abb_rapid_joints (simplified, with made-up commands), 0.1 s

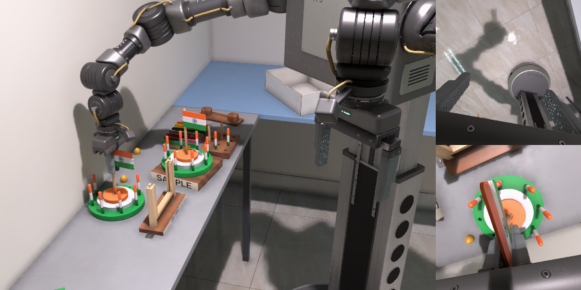R joints 71 44 -97 67 -66 -5 -9, 548 -434 134, 0 -1 -100, 85 53 0, 10. L joints -41 137 44 104 -74 31 141, 495 394 505, 0 0 -100, 0 -100 0, 110. Torso joints 890. Base. Camera 1019 827 908, -49 -73 -47, -83 56 -2
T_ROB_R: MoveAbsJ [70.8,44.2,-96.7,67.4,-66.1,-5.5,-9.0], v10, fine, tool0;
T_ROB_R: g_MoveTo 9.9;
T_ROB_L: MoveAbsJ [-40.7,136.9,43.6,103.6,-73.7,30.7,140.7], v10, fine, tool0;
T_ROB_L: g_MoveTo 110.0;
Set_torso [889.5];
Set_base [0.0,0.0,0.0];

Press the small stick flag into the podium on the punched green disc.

T_ROB_R: g_MoveTo 19.9;
Set_base [0.2,0.0,0.0];
